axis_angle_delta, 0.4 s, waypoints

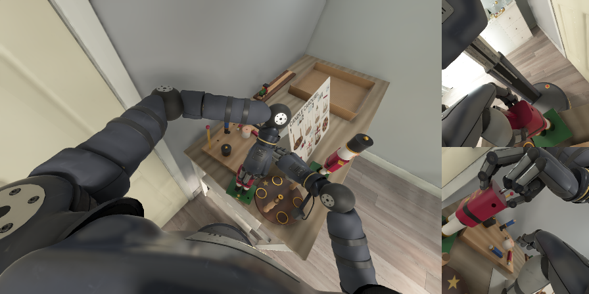R 434 -118 171, 48 11 -87, 44 83 35, 96, tips 15 -12 123, 21 106 124, 4 106 125, -13 107 122, -28 104 102. L 353 -6 205, 0 0 -100, 98 -20 0, 39, tips 17 -19 124, 24 -73 125, 8 -73 125, -10 -43 56, -22 -42 51. Base. Head 17 56. Camera 117 20 696, 53 16 -83, 29 -96 0

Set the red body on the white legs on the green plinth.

right position: 0.0 0.0 0.0
left position: 0.1 0.1 -1.6; rotation: 0.89 -0.46 0.00 0.7; gripper: 2.4; thumb: 0.4 -4.5 -1.9; index: -0.3 2.2 -0.7; middle: -0.2 2.2 -0.9; ring: 0.0 0.0 0.0; little: 0.0 0.0 0.0
base: 0.0 0.0 0.0
